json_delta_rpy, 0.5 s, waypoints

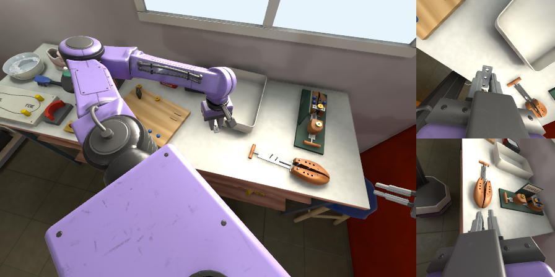R 584 -223 135, -14 81 -57, 70 49 53, 14. L 351 299 151, -1 1 -100, 89 -45 -1, 20. Base. Head 48 61. Camera 93 49 698, 32 36 -88, 75 -66 0

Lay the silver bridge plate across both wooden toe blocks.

{"right": {"position": {"x": 0.2, "y": -0.3, "z": -0.2}, "rotation": {"roll": 0.1, "pitch": 0.0, "yaw": 0.0}}, "left": {"position": {"x": 106.9, "y": -191.7, "z": -14.9}, "rotation": {"roll": -0.3, "pitch": -0.1, "yaw": -22.0}, "grip": 0.00}, "head": {"pan": -0.1, "tilt": 0.0}}
